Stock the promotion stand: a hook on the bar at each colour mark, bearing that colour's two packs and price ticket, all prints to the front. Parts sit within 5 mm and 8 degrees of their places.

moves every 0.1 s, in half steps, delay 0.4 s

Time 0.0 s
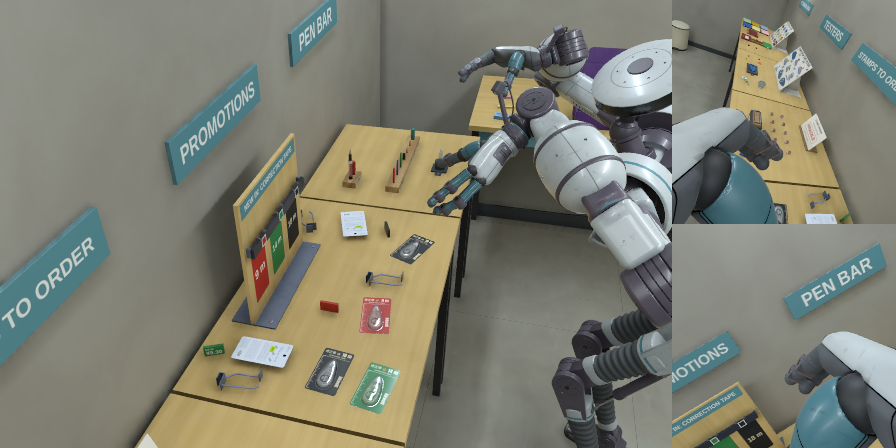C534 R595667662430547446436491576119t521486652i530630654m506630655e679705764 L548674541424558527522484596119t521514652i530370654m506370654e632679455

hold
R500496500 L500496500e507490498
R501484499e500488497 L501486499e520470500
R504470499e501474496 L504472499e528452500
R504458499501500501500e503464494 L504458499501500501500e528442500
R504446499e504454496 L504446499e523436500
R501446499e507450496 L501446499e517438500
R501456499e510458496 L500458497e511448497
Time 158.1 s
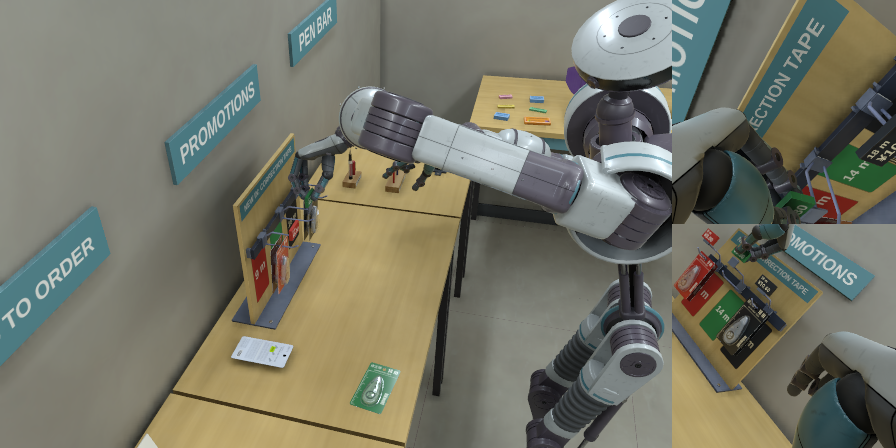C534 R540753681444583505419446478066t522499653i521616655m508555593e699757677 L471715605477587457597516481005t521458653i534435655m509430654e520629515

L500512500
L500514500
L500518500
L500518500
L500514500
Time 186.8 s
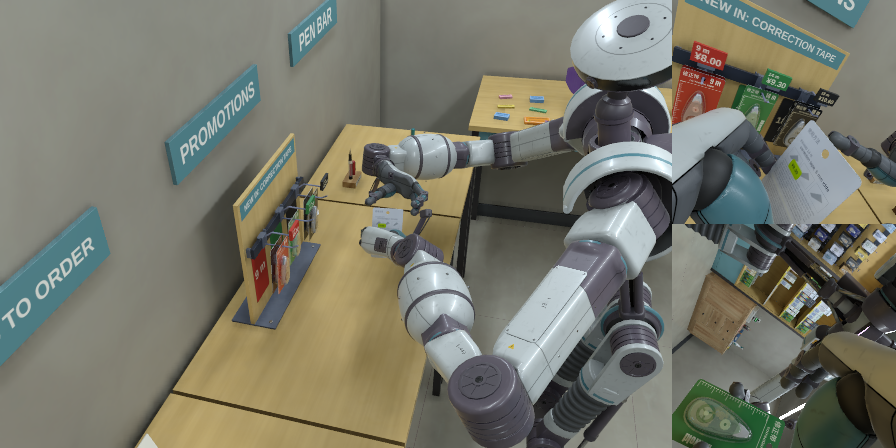C534 R527727602468495405595498468105t521495654i533620655m509621655e623738693 L521739584523555580596501472044t521488653i521401655m509444580e552706418

hold
hold
hold
hold
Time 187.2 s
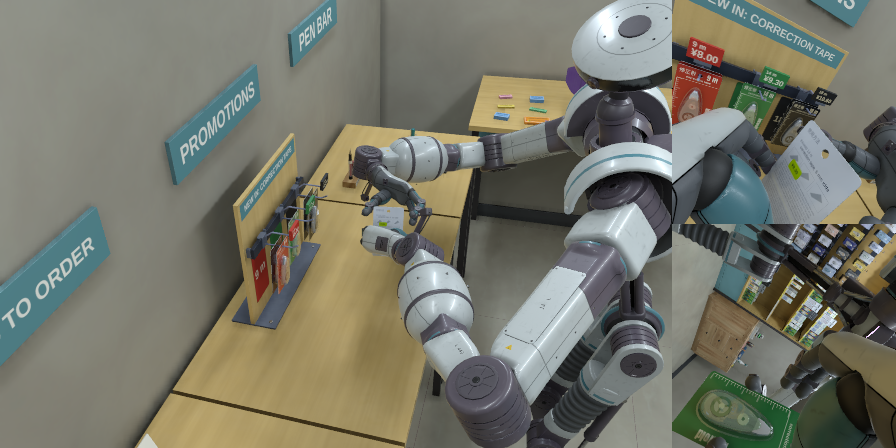C534 R525728594473500404596500473105t521495654i533620655m509621655e616738690 L522739585524554581596501472044t521488653i521401655m509444580e552707419

hold
L500500500
hold
hold
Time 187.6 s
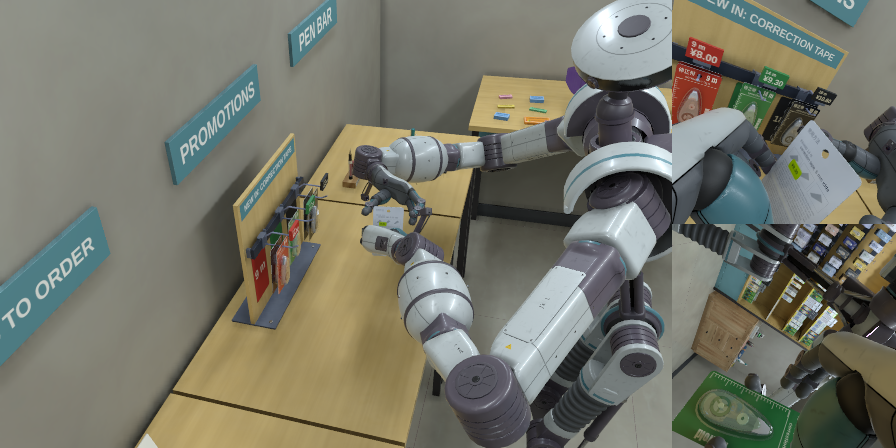C534 R525728594473500404596500473105t521495654i533620655m509621655e616738690 L522739585523554581596501472044t521488653i521401655m509444580e552707419

R499504501494492503500
R494508503487484504500
R490510502483478506500
R490508499483480506500 Lt499493500i501506500
R493506499487484504500
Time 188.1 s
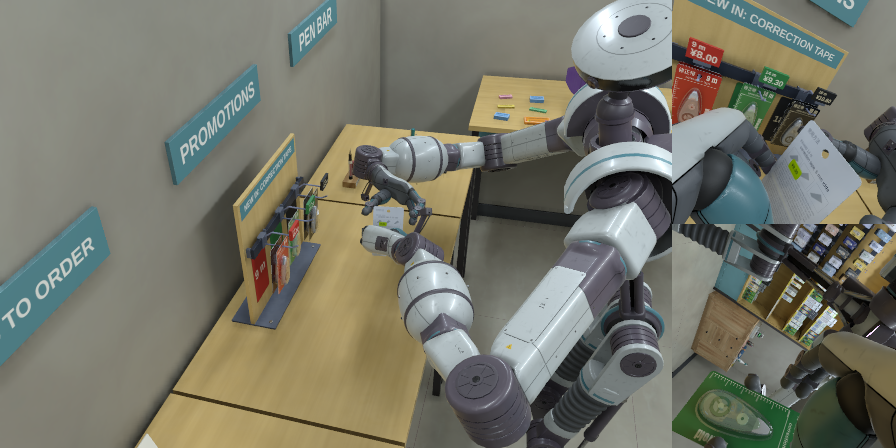C534 R525728594473499404596500473105t521495654i533620655m509621655e617738690 L522739585523554581596501472044t521488653i521401655m509444580e552707419

R499504499493490504500
R500500500497494503500
hold
hold
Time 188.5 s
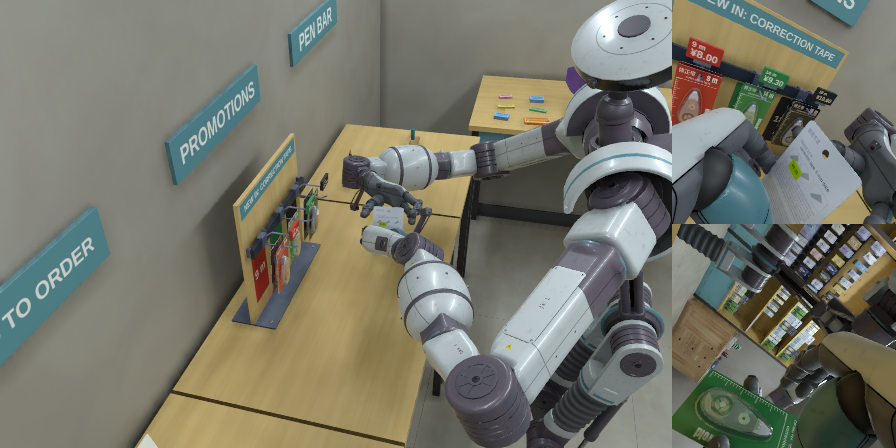C534 R524729595487487402599501487105t521495654i533620655m509621655e610741684 L521739585523554581596501472044t521488653i522402655m509444580e552707419

hold
R500500486t500502500i500497500m500497500
R501496473t500503500i500495500m500495500 Lt501493500
R501496467499500501500m500495500
R500496472t500503500i500497500m500496500
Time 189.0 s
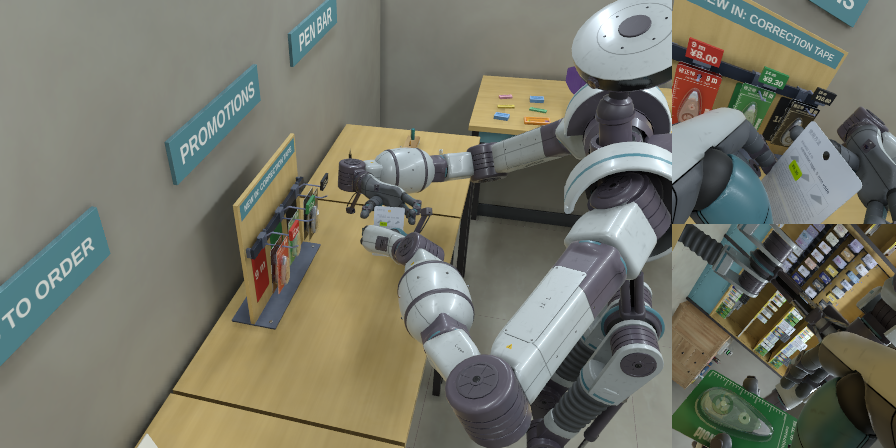C534 R524729595491485401600503491105t521495654i533620655m509621655e607742681 L522739585523554581596501472044t520488653i522402655m509444580e552707419

R498498479
R498496487t500503500
Rt500498500
Rt500502500i500498500m500498500
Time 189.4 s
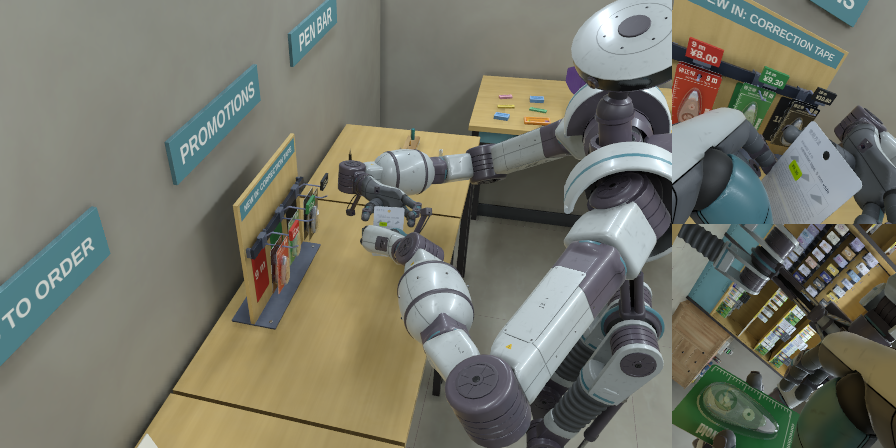C534 R524729590491485402600503491098t521498654i533616655m509616655e606743680 L522739585523554581596501472044t520488653i522402655m509444580e552707419

Rt500499499i500499500m501500500
Rt500502499 Lt502492500i500505500
Rt500501500i500498500m500498500
Rt500502500i500497500m500497500
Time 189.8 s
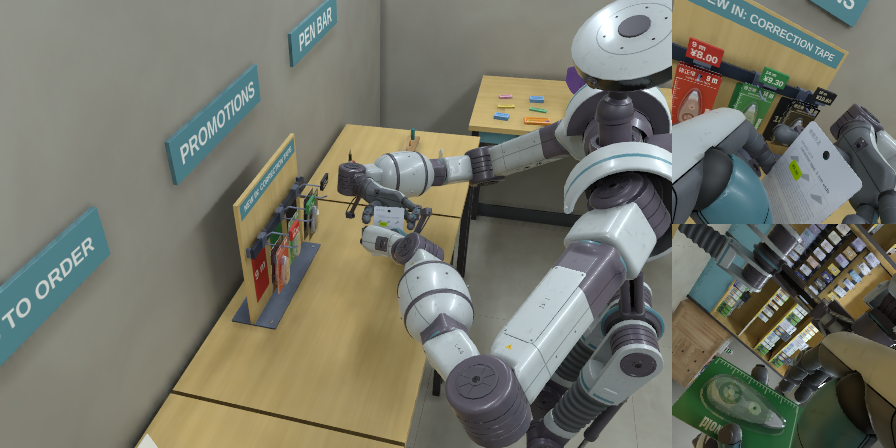C534 R524728587491485402600503491094t521500654i533614655m509614655e605743678 L522739585523554581596501472044t520488653i522402655m509444580e552707419

Rt500505500i500495500m500495500
Ri500495500m500495500
Rt500505500i500495500m500495500
Rt500505500i500495500m500495500
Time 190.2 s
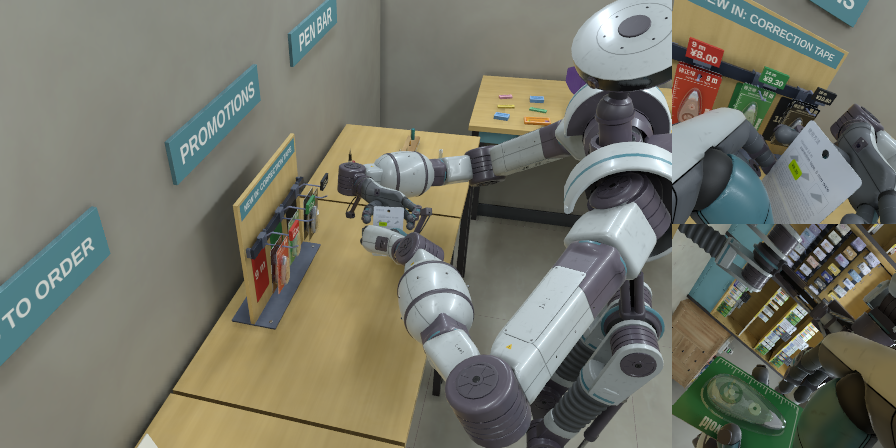C534 R524728587491485402600503491091t522502653i533612655m509612655e605743679 L522739585523554581596501472044t521488654i521401655m509444580e552707419

Rt500505500i500495500m500495500
Rt499500500i500495500m500495500
Rt500501500i501500500m500499500
Rt500506500i500499500m500499500
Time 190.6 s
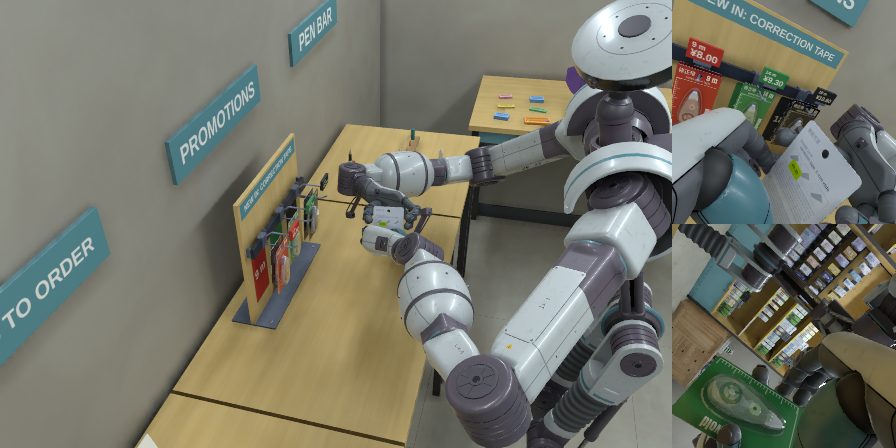C534 R524728587491485402600503491079t522507653i533606655m509606655e605743679 L522739585523554581596501472044t521488654i521401655m509444580e552707419

Rt500509500i500498500m500499499
Rt500508500m500498499
Rt500508500i500496500m500496499
Lt500493499
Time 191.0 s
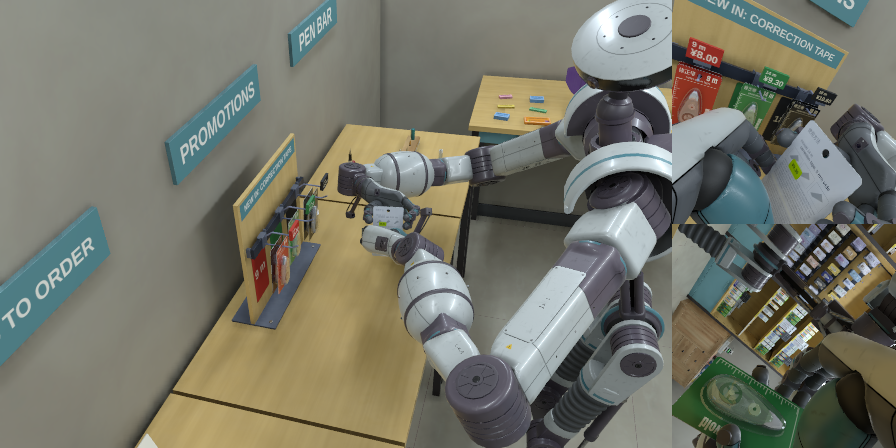C534 R524728587491485402600503491076t522508653i534604655m509603655e605743679 L522739585523554581596501472044t522488654i521401655m509444580e552707419

hold
Rt500505500i500497500m500497500
Rt500502500i500499500m500499500
Rt500499500i500501500m500501500
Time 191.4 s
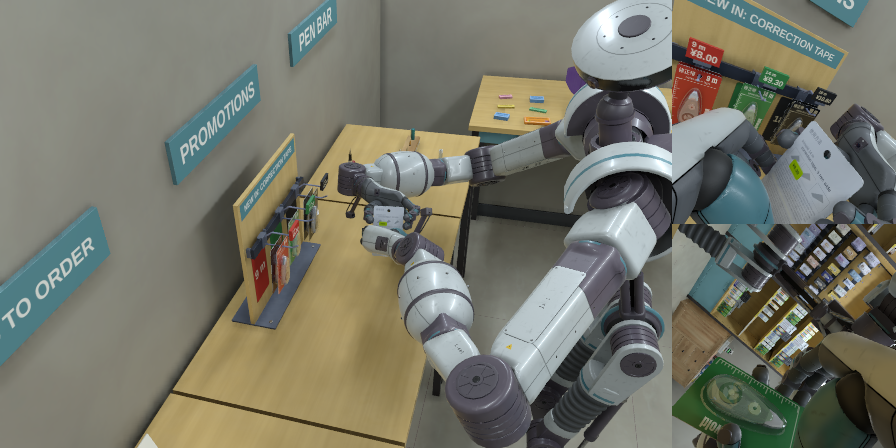C534 R524728587491485402600503491074t521510653i534603655m509604654e605743679 L522739585523554581596501472044t521487654i521401655m509444580e552707419

hold
Rt500499500i500501500m500501500
Rt500499500i500502500m500501500
Rt500497500i500504500m500503500
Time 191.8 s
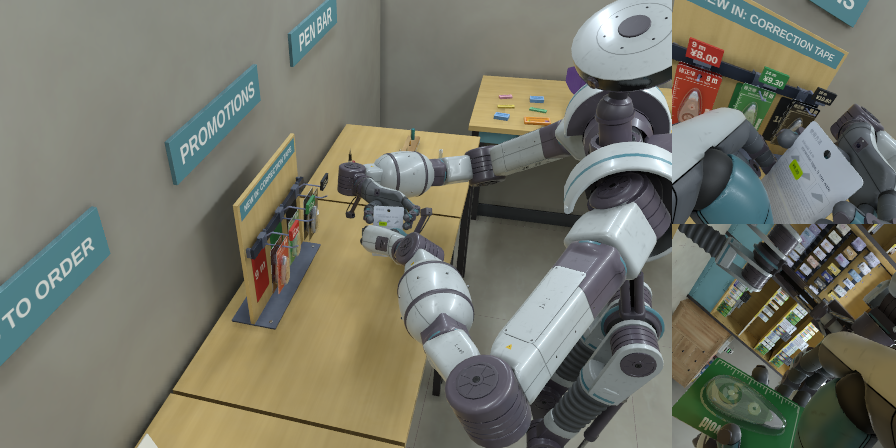C534 R524728587491485402600503491074t521509653i534604655m509604654e605743679 L522739585523554581596501472044t521487653i521401655m509444580e552707419

Rt500494500i500507500m500507500
Rt500493500i500508500m500509500
Rt500496500
hold
hold
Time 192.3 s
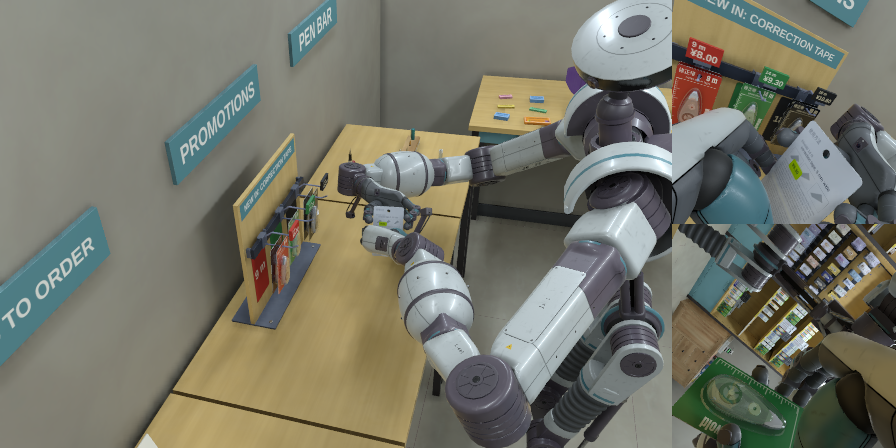C534 R524728587491485402600503491079t521507653i534606655m509606654e605743679 L522739585523554581596501472044t521488653i521401655m509444580e552707419

hold
hold
hold
hold
hold
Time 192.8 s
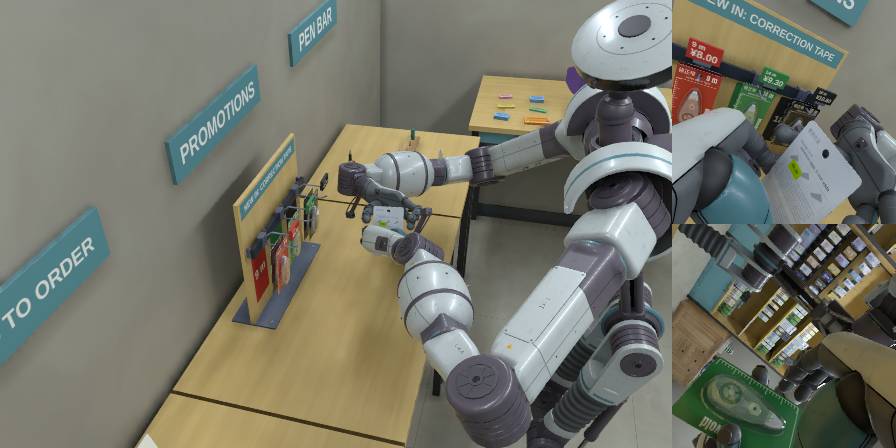C534 R524728587491485402600503491093t521501653i534614655m510614654e605743679 L522739585523554581596501472044t521488653i521401655m509444580e552707419

hold
R500502503
R500502508
R502502513
R502500510
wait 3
R499500496
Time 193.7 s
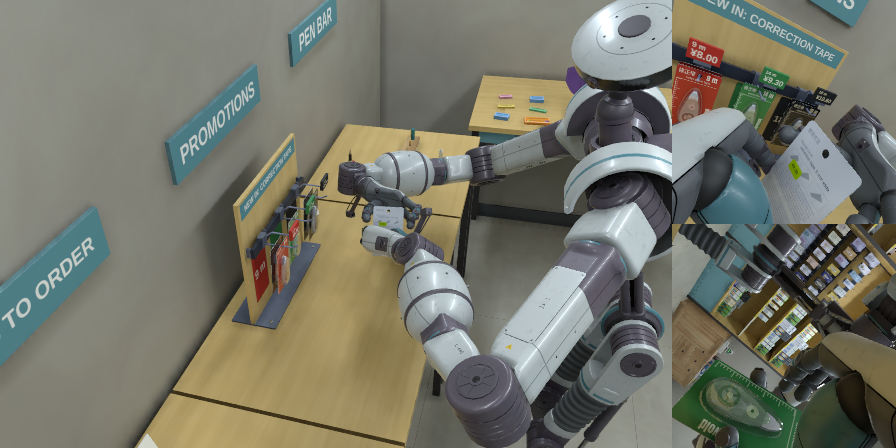C534 R524729589491485402600503491093t521501653i534614655m510614654e606743679 L522739585523554581596501472044t521488653i521401655m509444580e552707419

R498500493
R497500494499500499500
R497500494
hold
hold
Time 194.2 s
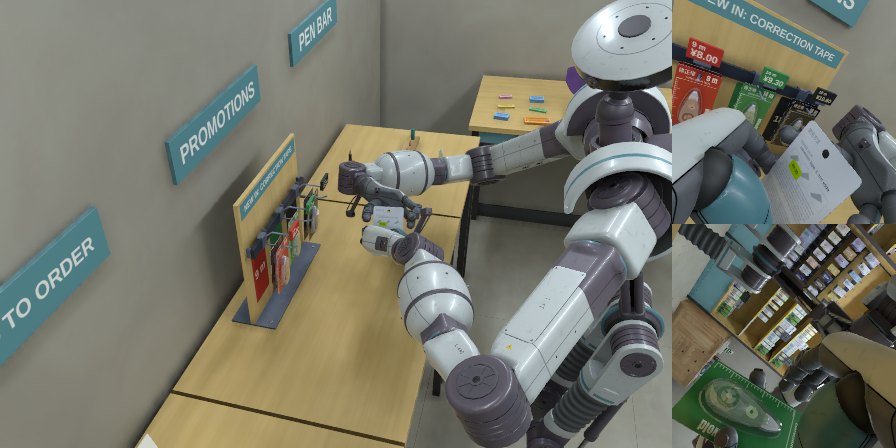C534 R524729589491485402600503491093t521501653i534614655m510614654e606743679 L522739585523554581596501472044t521488653i521401655m509444580e552707419

hold
Rt500505500i500497500m500496500
Rt500506500i500496500m500495500
Rt500506500i500496500m500495500
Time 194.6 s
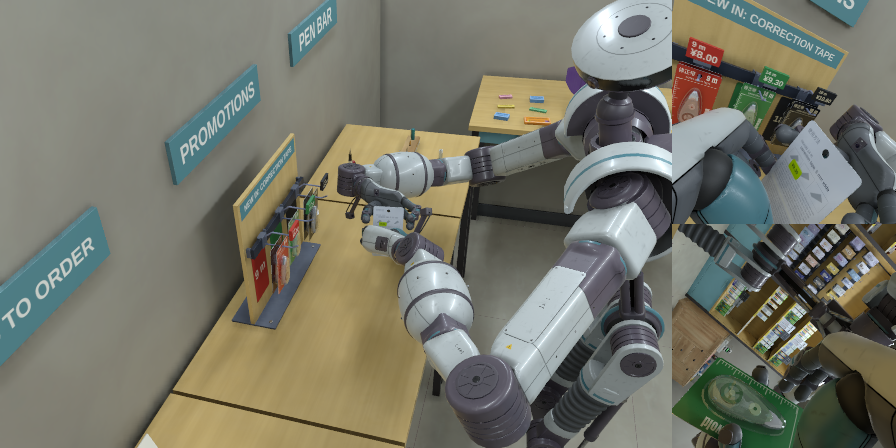C534 R523729588491484402600503491093t521501653i534614655m510614654e605743678 L522739585523554581596501472044t521488653i521401655m509444580e552707419

Rt500505500i500496500m500495500
Rt500505500i500495500m500495500
Rt500505500i500495500m500495500
Rt500505500i500495500m500495500 Lt499493500
Rt500499500i499500500m499500500
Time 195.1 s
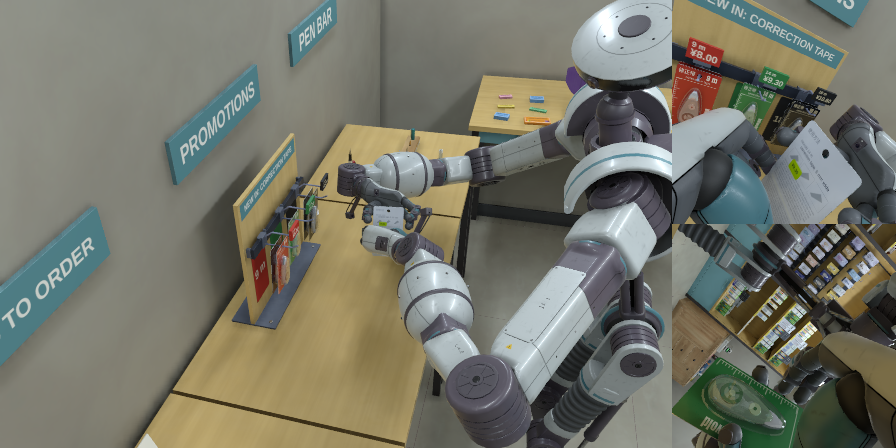C534 R523729588491484402600503491084t521506653i534611655m509610654e605743678 L522739585523554581596501472044t521488653i521401655m509444580e552707419

Rt500504500i500499500m500499500
Rt500507500i500498500m500497500
hold
Rt500507500i500496500m500496500
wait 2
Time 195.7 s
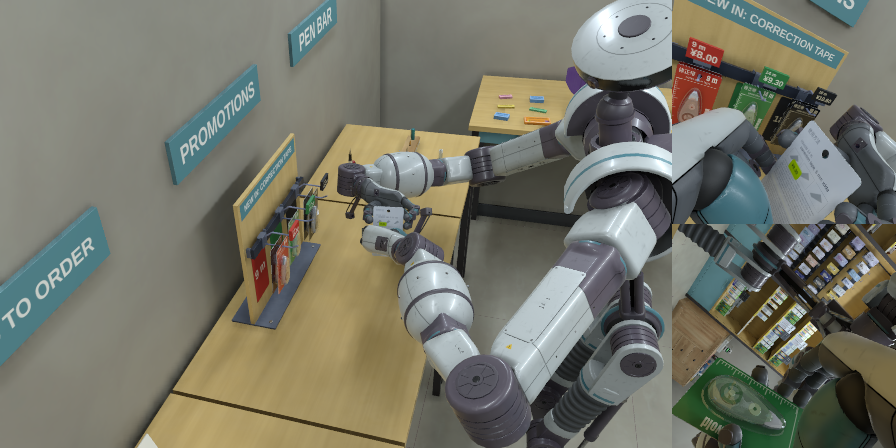C534 R523729588491484402600503491075t521510653i534606655m509606654e605743678 L522739585523554581596501472044t520488653i521401655m509444580e552707419

Lt500496500i500503500
Lt500501500i500501500
Li500499500
Lt500501500
Li500499500
Lt500501500i500499500
Lt500505500i500495500m500500501
Lt500508500i500488500m500501506
Lt501509500i500487500m500502509
Lt501507500i500491500m500501509
Lt501503500m500500506
